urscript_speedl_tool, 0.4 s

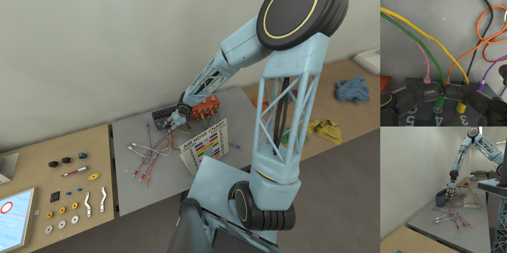R -77 780 420, -21 98 7, -87 -15 -47, 0, tips 0 -15 158, 30 96 176, 0 9 160, -30 95 176. Camera 867, 0 89 46, 100 0 0

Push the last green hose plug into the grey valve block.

speedl(in_tool([-0.039, -0.004, 0.005, -0.01, -0.07, -0.02]), a=5)
rq_move(255)
set_thumb([0.000, 0.000, 0.000])
set_index([0.000, 0.000, 0.000])
set_middle([0.000, 0.000, 0.000])
set_ring([0.000, 0.000, 0.000])
